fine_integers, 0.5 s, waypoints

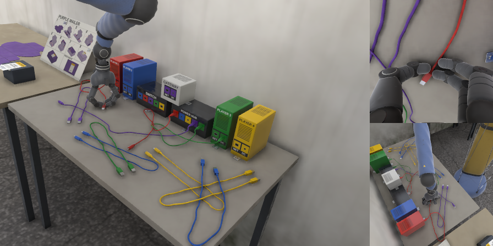R 762 -475 2, 0 0 -100, 55 -83 0, 9, tips 0 -13 159, 15 23 158, -15 13 160. Base. Camera -518 -732 673, 86 -9 -50, -4 -99 11
76210,-47491,237,-30083,-9038,-63,871,0,-1318,15866,1517,2314,15758,-1517,1291,16021,0,0,0

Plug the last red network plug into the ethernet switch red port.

76136,-47335,-153,-30030,-9077,38,0,0,27,14997,1517,1150,15441,-1517,-85,15310,2,0,0
